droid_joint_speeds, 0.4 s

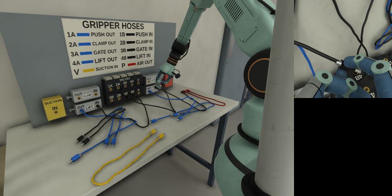R joints 23 32 100 44 43 -109, 524 -111 134, 27 36 -90, 54 71 44, 19, tips 0 28 99, 12 3 143, -12 3 143. Torso joints 281. Base. Camera -104 485 413, 72 -58 -37, -63 -78 -1

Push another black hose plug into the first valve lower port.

[-0.52, -0.19, 0.33, 0.16, -0.36, 0.26, 0.97, 0.000, 0.000, 0.000, 0.000, 0.000, 0.000, 0.000, 0.000, 0.000, 0.000, 0.000, 0.000, 0.000]
